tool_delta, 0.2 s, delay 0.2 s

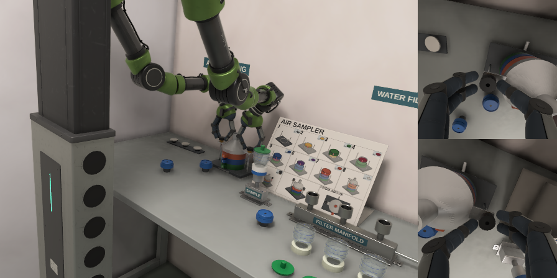R 216 451 1381, 7 100 -2, 95 -7 -31, 29, tips 0 -24 145, 12 22 146, -12 22 146. L 102 452 1494, -6 100 4, 79 7 -60, 28, tips 0 23 145, 12 -22 146, -12 -22 146. Base. Camera 582, 3 30 95, 100 -9 0

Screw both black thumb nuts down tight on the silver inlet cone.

R500499503501507388501t500500500i500500500m500500500 L500500503499493389501t500501500i500500500m500500500 B500500500
